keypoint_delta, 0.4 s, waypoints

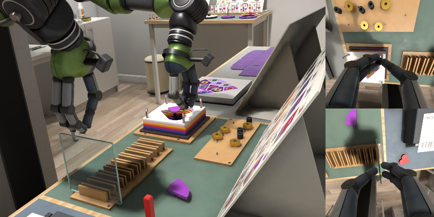R -169 248 608, -3 100 -6, -49 -7 -87, 7, tips 0 -13 145, 12 11 147, -12 11 147. L 29 315 853, 6 100 7, -57 9 -82, 3, tips 0 11 145, 12 -9 146, -12 -10 147. Base. Camera 414, -3 36 93, 100 8 0

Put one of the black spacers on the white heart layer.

R501500500497500496502501504t500500500i500499500m500499499 L493507497502499503497500496t500494498i500504498m500505498 B500500500
